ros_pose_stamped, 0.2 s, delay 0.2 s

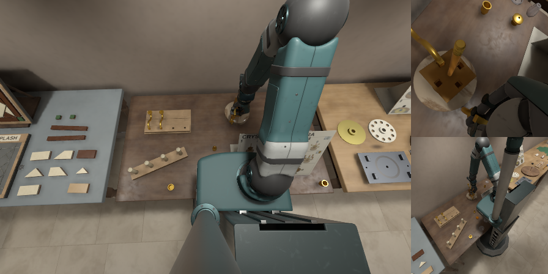R 429 30 159, 13 58 -80, -20 -78 -60, 0, tips 16 44 122, 24 51 124, 6 48 124. Base. Head 0 69. Camera -4 173 898, 36 0 -93, 0 -100 0
pose: {position: {x: 0.4292, y: 0.0303, z: 0.1592}, orientation: {x: -0.942, y: 0.117, z: -0.029, w: 0.314}}
gripper: {position: 0.0000}
thumb: {thumb_x: 0.0160, thumb_y: 0.0444, thumb_z: 0.1220}
index: {index_x: 0.0237, index_y: 0.0513, index_z: 0.1243}
middle: {middle_x: 0.0058, middle_y: 0.0480, middle_z: 0.1239}
base: {forward: 0.0000, left: 0.0000, turn_left: 0.000}
head: {pan: 0.000, tilt: 1.200}

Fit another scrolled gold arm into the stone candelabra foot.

pose: {position: {x: 0.4319, y: 0.0598, z: 0.1506}, orientation: {x: -0.948, y: 0.040, z: -0.006, w: 0.316}}
thumb: {thumb_x: 0.0171, thumb_y: 0.0552, thumb_z: 0.1180}
index: {index_x: 0.0216, index_y: 0.0437, index_z: 0.1209}
middle: {middle_x: 0.0053, middle_y: 0.0424, middle_z: 0.1209}
head: {pan: 0.000, tilt: 1.198}
